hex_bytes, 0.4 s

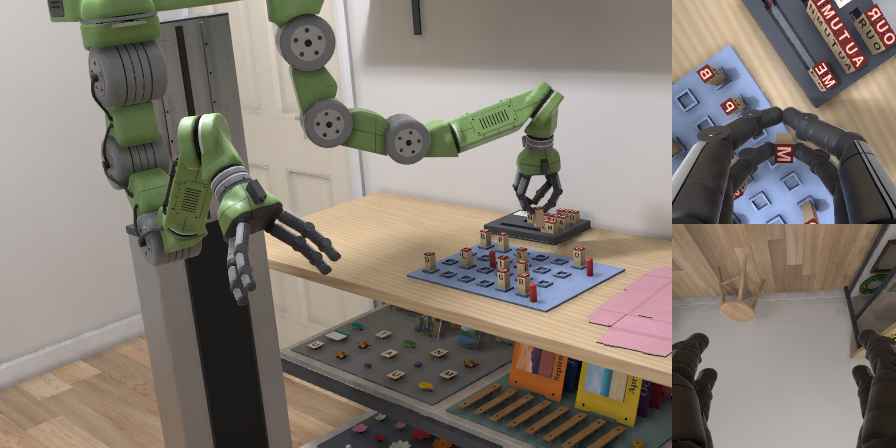R -115 435 1256, 44 71 -55, 78 0 63, 126, tips 18 -74 147, 18 74 147, -18 74 147, -18 -74 147. L 394 601 2053, -4 96 29, 99 1 12, 0, tips 18 5 146, 18 -8 146, -18 -15 147, -18 16 147. Base. Camera 1518, -3 28 96, 99 10 0

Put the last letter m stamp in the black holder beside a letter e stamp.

7FF8057FF800800800000800800800800800800800800800800800800C1F93096D96E7E5348FFF800800800800800800800800800800800800800800800
